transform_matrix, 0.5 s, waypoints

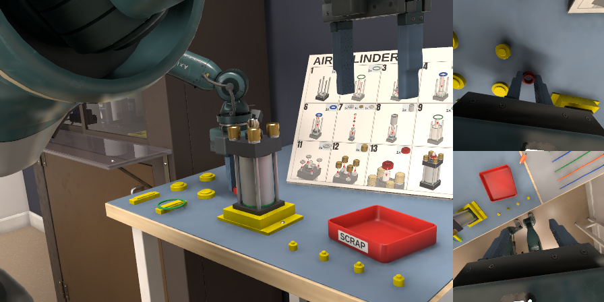R 364 -249 250, 1 -1 -100, -24 -97 0, 82. L 524 157 19, 0 0 -100, 0 -100 0, 25. Base. Camera -113 -530 310, 65 73 -22, 73 -68 -8
right matrix: 0.970 -0.241 0.009 0.364 -0.241 -0.971 -0.007 -0.249 0.011 0.005 -1.000 0.250; gripper: 0.082
left matrix: 1.000 0.002 -0.003 0.524 0.002 -1.000 0.004 0.157 -0.003 -0.004 -1.000 0.019; gripper: 0.025
base: 0.000 0.000 0.000

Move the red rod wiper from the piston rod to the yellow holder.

left matrix: 1.000 0.002 0.001 0.524 0.002 -1.000 0.000 0.157 0.001 0.000 -1.000 0.012; gripper: 0.040
base: -0.001 0.000 0.000
